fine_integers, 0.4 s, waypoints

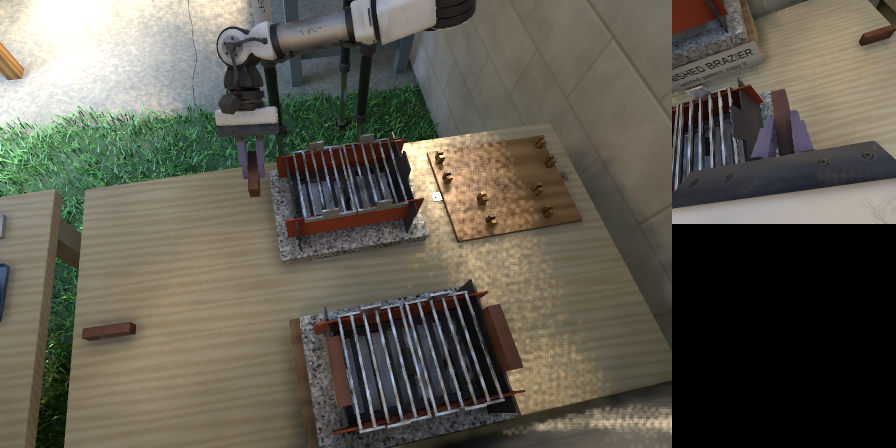R 679 -225 157, 70 -8 -71, -10 -100 1, 19. Base. Camera 1128 -167 824, -42 11 -90, 19 98 3
67894,-22517,15664,28565,-1377,11865,1919,0,0,0

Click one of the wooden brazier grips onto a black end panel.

69429,-16732,20466,28934,-101,12080,13,37,-17,-1
